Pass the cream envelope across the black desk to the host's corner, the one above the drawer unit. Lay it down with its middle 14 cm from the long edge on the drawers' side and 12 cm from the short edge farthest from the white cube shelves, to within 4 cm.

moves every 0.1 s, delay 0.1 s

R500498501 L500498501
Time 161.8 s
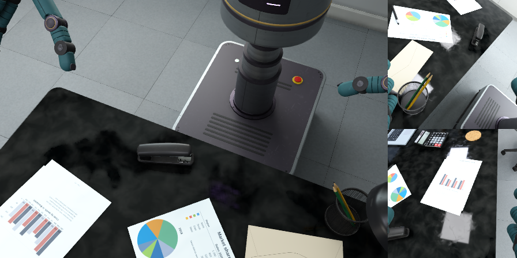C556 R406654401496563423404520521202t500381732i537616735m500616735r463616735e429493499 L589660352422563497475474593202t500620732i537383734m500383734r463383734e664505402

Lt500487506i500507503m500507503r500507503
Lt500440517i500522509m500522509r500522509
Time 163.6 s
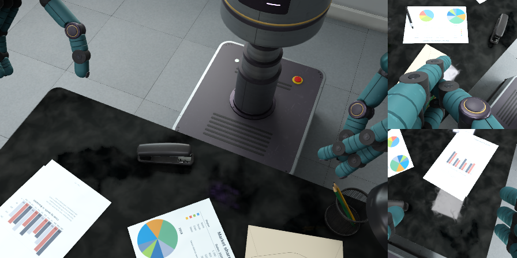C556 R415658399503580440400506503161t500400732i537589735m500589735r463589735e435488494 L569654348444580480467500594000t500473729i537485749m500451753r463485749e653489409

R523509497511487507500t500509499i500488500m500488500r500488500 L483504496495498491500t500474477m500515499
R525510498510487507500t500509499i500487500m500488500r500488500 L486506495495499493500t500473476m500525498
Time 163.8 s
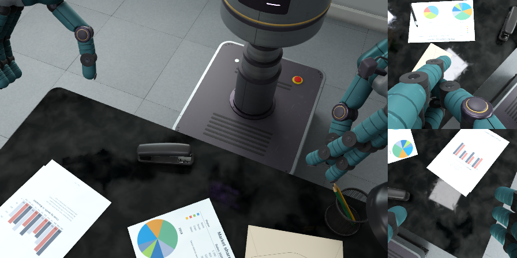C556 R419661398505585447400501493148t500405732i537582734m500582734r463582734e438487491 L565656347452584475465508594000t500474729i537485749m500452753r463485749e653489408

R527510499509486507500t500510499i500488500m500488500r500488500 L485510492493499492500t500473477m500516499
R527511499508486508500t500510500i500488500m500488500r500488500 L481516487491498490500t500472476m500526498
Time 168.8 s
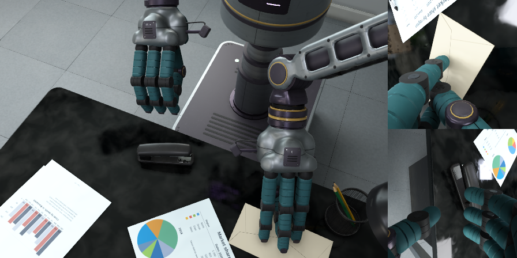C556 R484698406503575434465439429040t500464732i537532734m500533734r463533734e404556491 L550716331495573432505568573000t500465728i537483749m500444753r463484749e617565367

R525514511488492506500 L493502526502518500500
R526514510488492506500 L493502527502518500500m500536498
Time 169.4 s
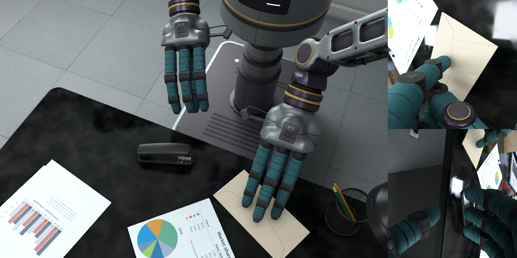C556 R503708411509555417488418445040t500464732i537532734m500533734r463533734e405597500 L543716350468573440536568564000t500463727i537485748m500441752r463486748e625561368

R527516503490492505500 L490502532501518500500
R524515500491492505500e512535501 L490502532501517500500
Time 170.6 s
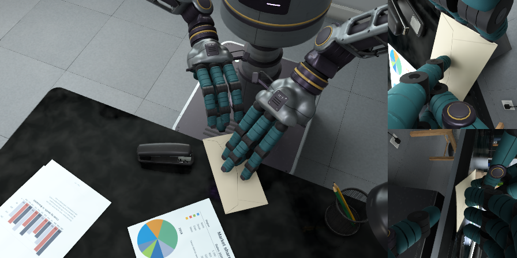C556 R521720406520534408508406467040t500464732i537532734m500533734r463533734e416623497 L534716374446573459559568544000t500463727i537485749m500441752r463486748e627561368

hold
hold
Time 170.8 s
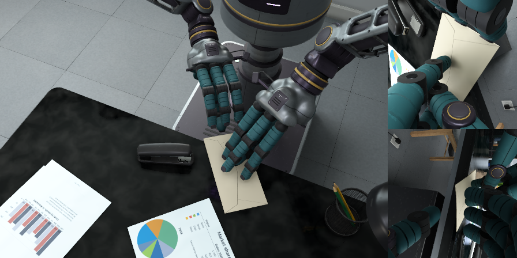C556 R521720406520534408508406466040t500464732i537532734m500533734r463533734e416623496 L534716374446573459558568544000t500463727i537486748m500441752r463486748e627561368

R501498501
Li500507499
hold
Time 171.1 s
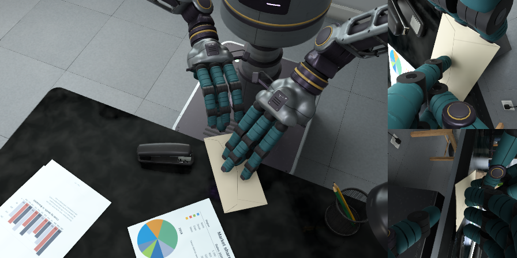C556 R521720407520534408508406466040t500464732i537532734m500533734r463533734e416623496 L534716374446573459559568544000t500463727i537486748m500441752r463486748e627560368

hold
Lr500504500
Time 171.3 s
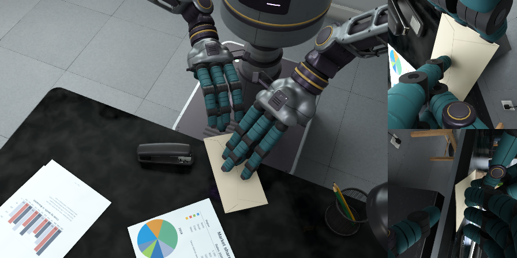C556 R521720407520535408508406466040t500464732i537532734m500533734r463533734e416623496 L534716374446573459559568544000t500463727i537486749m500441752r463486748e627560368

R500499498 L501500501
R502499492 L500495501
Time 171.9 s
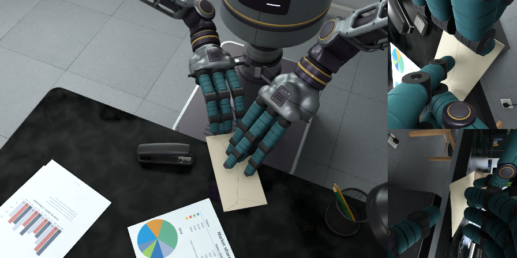C556 R522720400520534408508406467040t500464732i537532734m500533734r463533734e417623493 L536711375447574460559567545000t500463727i537492747m500442752r463489748e627556369

R505498485t500505500i500496500m500496500r500496500 L529485512t500482487i500494501m500542497
R504498487t500505500i500496500m500496500r500496500 L534490514t500483486m500541497
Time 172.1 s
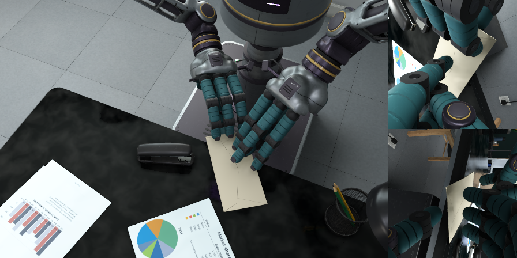C556 R523720396520534408508406467034t500468732i537530734m500530734r463530734e418623490 L541707377447575460560567545000t500463727i537488748m500442752r463486749e631551370

R503498490t500505500i500496500m500496500r500496500 L535492514m500540498
Rt500505500i500496500m500496500r500496500 L533495514t500481484
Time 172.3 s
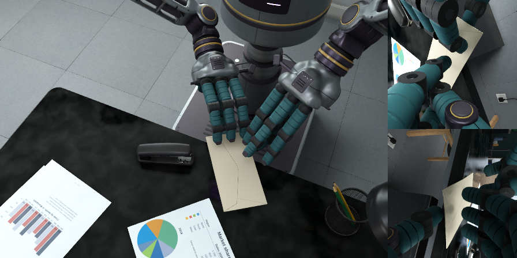C556 R524720393520534408508406466029t500470732i537528734m500528734r463528734e419624488 L548706380447575460560567545000t500465728i537486748m500444753r463485749e637549372

Rt500505500i500496500m500496500r500496500 L530496512t500478481m500536498
Rt500505500i500496500m500496500r500496500 L525497511t500477480m500538497
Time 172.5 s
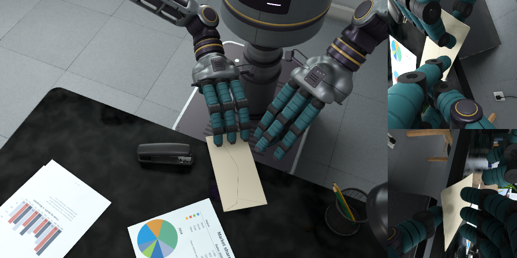C556 R524720392520535408508406466024t500473732i537525734m500525734r463525734e419624487 L555705382447574460559567545000t500468729i537486748m500446753r463485749e644548374

Rt500505500i500496500m500496500r500496500 L519498509t500477480m500533497
R500499500t500505500i500496500m500496500r500496500 L510498505t500469473m500532498
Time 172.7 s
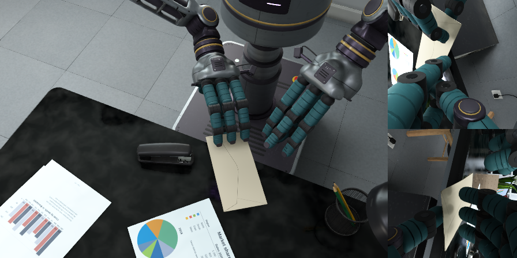C556 R524720393520535408508406466019t500476732i537523734m500523734r463523734e419623487 L560704384447574460559567545000t500471730i537486748m500448753r463485749e649548376

Rt500505500i500496500m500496500r500496500 Lt500471474m500520499
Rt500505500i500496500m500496500r500496500 Lt500475477m500529498
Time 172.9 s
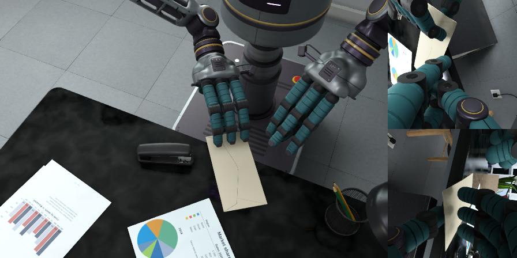C556 R524720392520535408508406466013t500479732i537520734m500521734r463521734e419623487 L562704385446574459559567545000t500471729i537486748m500448753r463485749e651548377

Rt500505500i500496500m500496500r500496500 Lt500469470m500529498
Rt500505500i500496500m500496500r500496500 L500499501t500475477
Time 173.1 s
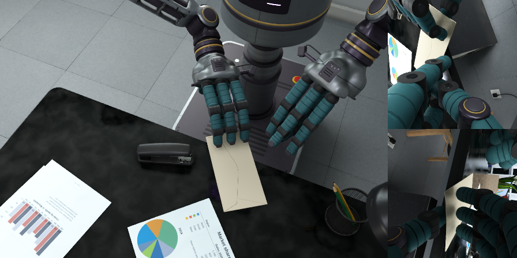C556 R524720392520535408508406466008t500482732i537518734m500518734r463518734e419624487 L562704385447574460559567545000t500473729i537486748m500449753r463485749e651548377

Rt500505500i500496500m500496500r500496500 Lm500518499
Rt500505500i500495500m500495500r500495500 Lt500470475m500527498
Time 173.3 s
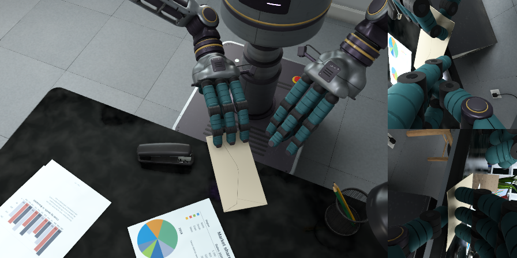C556 R524720392520535408508406466003t500485732i537516734m500516734r463516734e419624487 L562704385447574460559567545000t500474729i537486748m500451753r463485749e651548377

Rt500505500i500495500m500495500r500495500 Lm500518499
Rt500505500i500495500m500494500r500495500 L499498501t500469473m500526498
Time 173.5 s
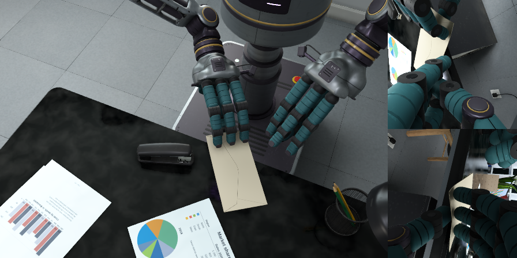C556 R524720392520535408508406466000t500486732i537513735m500515735r463513735e419624487 L562704385447574460559567545000t500474729i537486748m500451753r463485749e651548377

Rt500501499i500495500m500493499r500495500 Lt500470475m500518499
Rt500501499i500494500m500498499r500494500 Lm500526498
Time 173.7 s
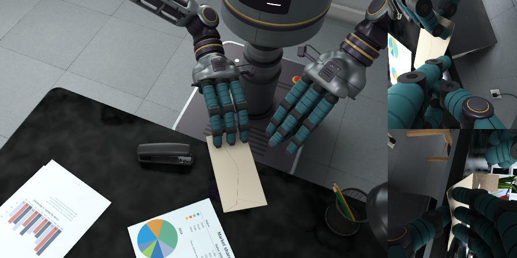C556 R524720392520535408508406466000t500487733i537511735m500515736r463511735e419624487 L562704385447574460559567545000t500474729i537486748m500451753r463485749e651548377

Rr500494499 Lt500469474m500518499
Rt500507498i500499499m500495498r500498499 Lt500470475m500526498
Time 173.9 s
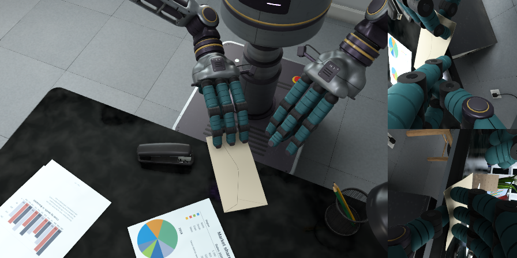C556 R524720392520534408508406466001t500485733i537508735m500514736r463510736e419624487 L562704385447574460559567545000t500474729i537486748m500451753r463485749e651548376

Rt500509497i500500498m500494498r500498498 Lm500518499
Lt500469474m500526498
Lt500470475m500518499
Ri500499500 Lm500526498
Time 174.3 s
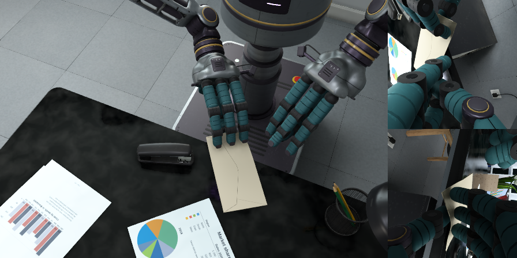C556 R524720392520534408508406466000t500487733i537508734m500515736r463510735e419624487 L562704385447574460559567545000t500474728i537486748m500450753r463485749e651548376

Lt500469474m500518499
R499491500 Lt500470475m500526498
R498481499 Lm500518499
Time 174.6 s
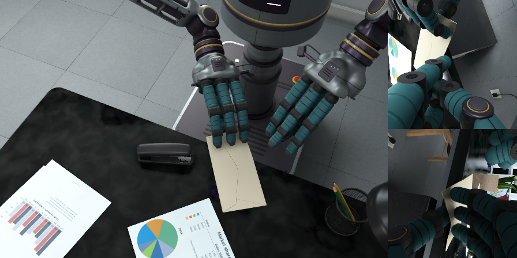C556 R524720392520534408508406466000t500487733i537508734m500515736r463510735e419624487 L562704385447574460559567545000t500474728i537486748m500450753r463485749e651548376

R497471498 Lt500469474m500526498
R496465497 Lt500470475m500518499
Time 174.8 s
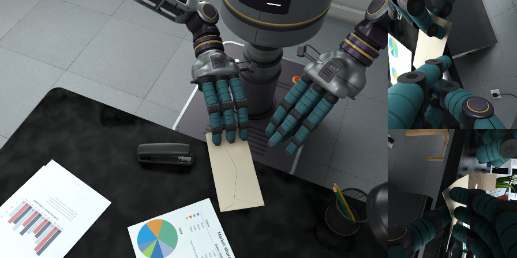C556 R524715392520535408508406466000t500487733i537508734m500515736r463509734e418621487 L562704385447574460559567545000t500474728i537486748m500450753r463485749e651548376

R493459496501499500500e486467498 Lm500526498
R490455494502498500500 Lt500469474m500518499
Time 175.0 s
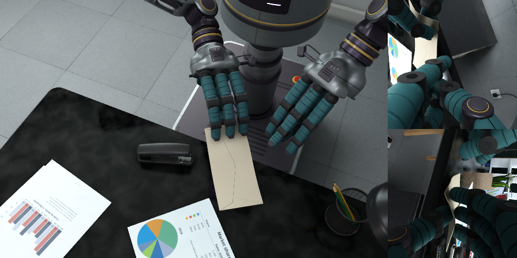C556 R523708391520535409508407465000t500487733i537508734m500515736r463509734e416616486 L562704385447574460559567545000t500474728i537486748m500450753r463485749e651548376

R486451493503496500500e481443500 Lt500470475m500526498
R483448493503495501500e478442516 Lm500518499
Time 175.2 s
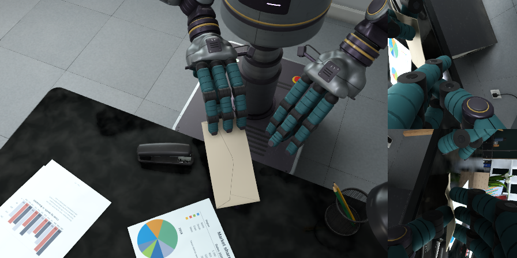C556 R520698390522538410509407463000t500487733i537508734m500515736r463508734e412606485 L562704385447574460559567545000t500474728i537486748m500450753r463485749e651548377

R480448494504495501500e479438523 Lt500469474m500526498
R479451494504495501500e484431517 Lt500470475m500518499
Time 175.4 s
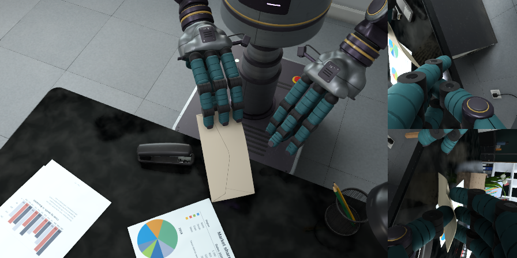C556 R516688388524542412511409460000t500487733i537508734m500515736r463508734e408593487 L562704385447574460559567545000t500474728i537486748m500450753r463485749e651548377

R480457494503495501500e491432510 Lm500526498
R481464494502496501500 Lt500469474m500518499
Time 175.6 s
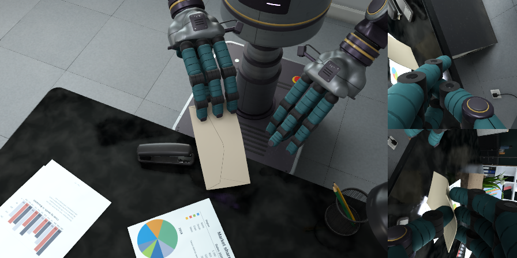C556 R512678387527545415514411457000t500487733i537508734m500515736r463508734e404577490 L562704385447574460559567545000t500474728i537486748m500450753r463485749e651548377

R486475496501498501500 Lt500470475m500526498
R494489499500499500500 Lm500518499
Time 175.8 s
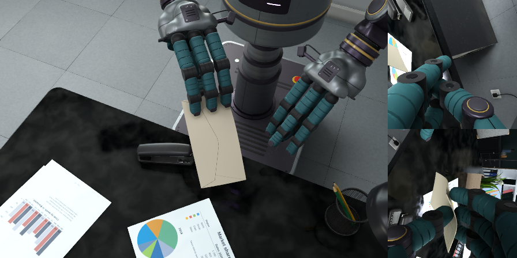C556 R508671386529548417516412455000t500487733i537508734m500515736r463508734e404562492 L562704385447574460559567545000t500474728i537486748m500450753r463485749e651548377

Lt500469474m500526498
R500499501 Lt500470475m500518499
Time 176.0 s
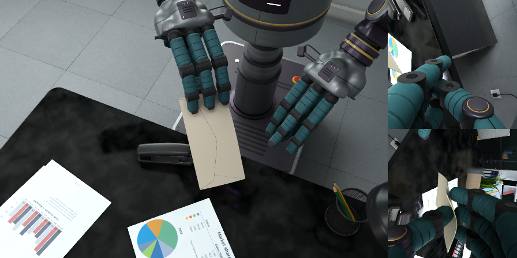C556 R507670386530548417516412455000t500487733i537508734m500515736r463508734e404557493 L562704385447574460559567545000t500474728i537486748m500450753r463485749e651548376

Lm500526498
Lt500469474m500518499
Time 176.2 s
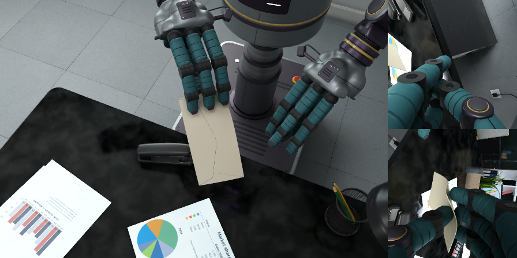C556 R507670386529547417516412455000t500487733i537508734m500515736r463508734e404558493 L562704385447574460559567545000t500474728i537486748m500450753r463485749e651548376

Lt500470475m500526498
Lm500518499
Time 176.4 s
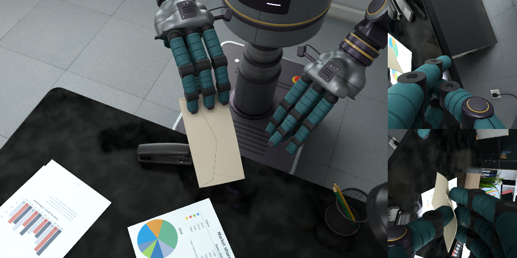C556 R507670386529547417515412455000t500487733i537508734m500515736r463508734e404558493 L562704385447574460559567545000t500474728i537486748m500450753r463485749e651548376

Lt500469474m500526498
Lt500470475m500518499
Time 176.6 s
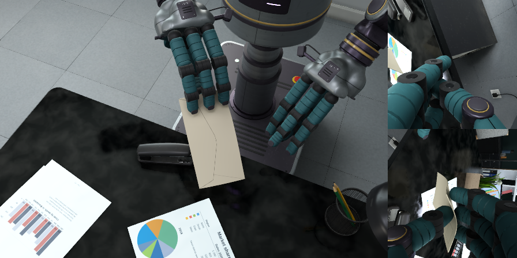C556 R507670386529547417515412455000t500487733i537508734m500515736r463508734e404558493 L562704385447574460559567545000t500474728i537486748m500450753r463485749e651548376

Lm500526498
Lt500469474m500519499
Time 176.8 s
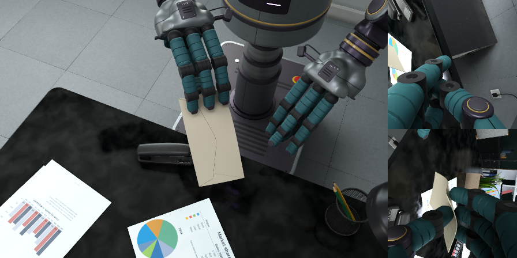C556 R507670386529547417515412455000t500487733i537508734m500515736r463508734e404558493 L562704385447574460559567545000t500474728i537486748m500450753r463485749e651548376

Lt500470475m500526498
Lm500518499
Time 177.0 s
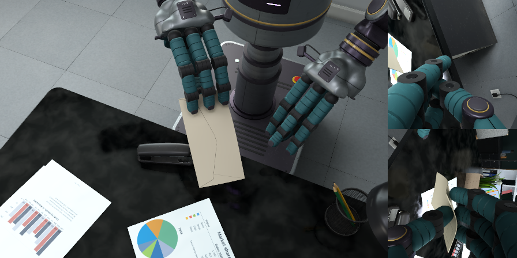C556 R507670386529547417515412455000t500487733i537508734m500515736r463508734e404558493 L562704385447574460559567545000t500474728i537486748m500450753r463485749e651548376

Lt500469474m500526498
Lt500470475m500519499
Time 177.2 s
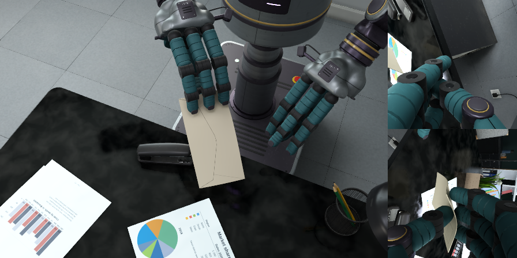C556 R507670386529547417515412455000t500487733i537508734m500515736r463508734e404558493 L562704385447574460559567545000t500474728i537486748m500450753r463485749e651548376

Lm500527498
Lt500469474m500519499
R499497501 Lt500470475m500526498
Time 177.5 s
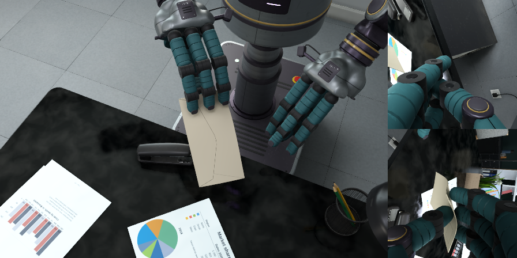C556 R507670386529547417515412455000t500487733i537508734m500515736r463508734e403558493 L562704385447574460559567545000t500474728i537486748m500450753r463485749e651548376

R491488501 Lm500518499
R481478503 Lt500469474m500526498
